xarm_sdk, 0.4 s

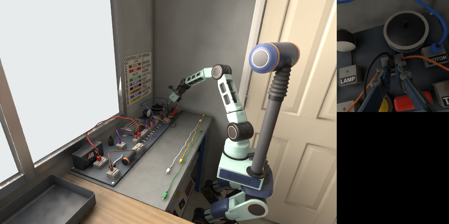R 626 -327 67, 58 1 -81, 1 -100 0, 12. Base. Camera 47 1017 678, 35 -85 -40, -92 -39 3
arm.set_servo_cartesian([626.4, -326.9, 66.7, -179.8, -35.5, 0.5])
arm.set_gripper_position(72)
base.move(0.0, 0.0, 0.0)

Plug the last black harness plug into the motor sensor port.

arm.set_servo_cartesian([627.6, -327.0, 67.8, -179.7, -34.9, 0.5])
arm.set_gripper_position(0)
base.move(0.1, 0.0, 0.0)
